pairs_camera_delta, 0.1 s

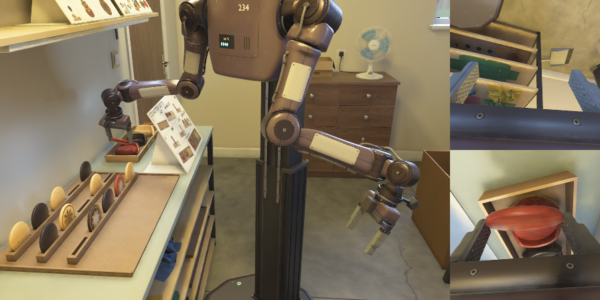R -461 -47 1716, 3 78 62, -97 -12 19, 86. L 373 240 1071, -44 85 28, 11 37 -92, 110. Base. Camera 696, -2 -93 -37

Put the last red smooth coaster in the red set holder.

R: position x=-3 y=-7 z=+46 rotation rx=+2.8 ry=-3.6 rz=-4.7 grip=-10 | L: position x=+0 y=+0 z=+0 rotation rx=+0.1 ry=+0.0 rz=+0.0 | base forward=+0 left=+0 turn_left=+0.0
